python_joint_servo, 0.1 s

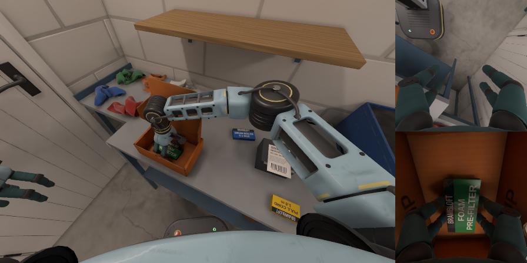R joints 90 -1 -103 78 -87 78 113, 431 84 22, 0 0 -100, -82 57 0, 52, tips 19 -33 130, 19 35 131, -19 34 131, -19 -34 131. L joints 110 119 -94 134 -88 107 108, 260 439 136, 0 0 -100, -3 100 0, 74, tips 19 45 131, 19 -45 131, -19 -44 131, -19 45 131. Torso joints 641. Base. Head -6 52. Camera 127 -5 514, 61 -7 -79, -10 -99 0
right.servo_j([1.579, -0.016, -1.791, 1.363, -1.516, 1.355, 1.975])
right.gripper.move(0.052)
right.move_thumb(0.019, -0.033, 0.130)
right.move_index(0.019, 0.035, 0.131)
right.move_middle(-0.019, 0.034, 0.131)
right.move_ring(-0.019, -0.034, 0.131)
left.servo_j([1.928, 2.074, -1.649, 2.344, -1.531, 1.860, 1.880])
left.gripper.move(0.074)
left.move_thumb(0.019, 0.045, 0.131)
left.move_index(0.019, -0.045, 0.131)
left.move_middle(-0.019, -0.044, 0.131)
left.move_ring(-0.019, 0.045, 0.131)
torso.move(0.641)
base.move(0.000, 0.000, 0.000)
head.move(-0.105, 0.908)

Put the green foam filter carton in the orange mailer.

right.gripper.move(0.057)
right.move_thumb(0.018, -0.036, 0.130)
right.move_index(0.019, 0.039, 0.131)
right.move_middle(-0.019, 0.038, 0.131)
right.move_ring(-0.019, -0.037, 0.131)
left.gripper.move(0.073)
head.move(-0.104, 0.907)
